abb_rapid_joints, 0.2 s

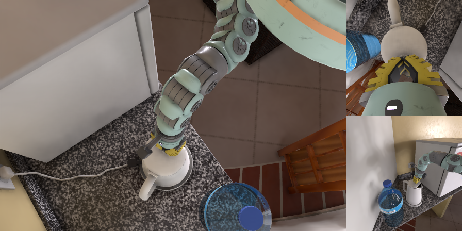R joints -53 4 -29 22 -52 -29 -9, 305 381 251, 5 23 -97, 91 -41 -5, 0. Torso joints 867. Camera 264 518 1034, 5 -27 -96, -98 -18 0
MoveAbsJ [-53.3,3.9,-29.0,21.6,-52.2,-29.0,-8.6], vmax, fine, tool0;
g_MoveTo 0.0;
Set_torso [866.6];

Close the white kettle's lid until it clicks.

MoveAbsJ [-51.9,4.2,-28.3,21.6,-50.5,-29.1,-12.4], vmax, fine, tool0;
